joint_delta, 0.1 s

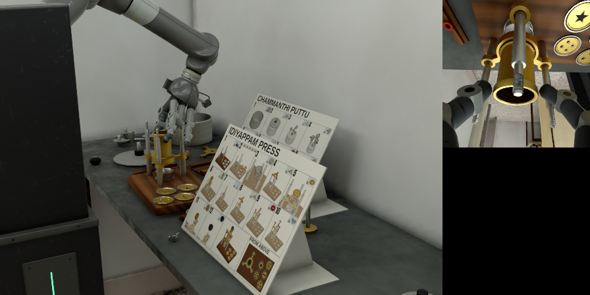R joints 40 60 -44 83 13 104 54, 309 -447 958, 3 51 -86, -100 5 -1, 63, tips 0 -45 176, 30 123 159, 0 42 178, -30 123 158. Torso joints 844. Base. Camera -1373 180 1437, 86 -42 -29, -45 -90 -3

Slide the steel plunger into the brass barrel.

R500500500500500500500501t500499500i500501499m500500500r500500500 B500500500
